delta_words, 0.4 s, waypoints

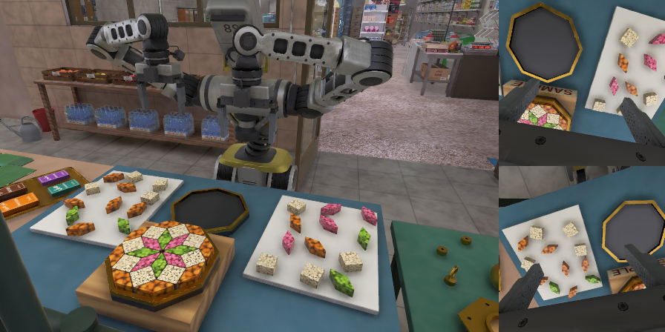R -245 236 852, 0 100 0, 95 0 -32, 110. L -5 255 682, 0 100 0, 95 0 -32, 110. Base. Camera 518, 0 44 90, 100 0 0

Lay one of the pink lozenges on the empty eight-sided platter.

R left 2 down 6 near 6 cw 3 close 40 L right 9 down 5 ccw 2 close 40 B500500500
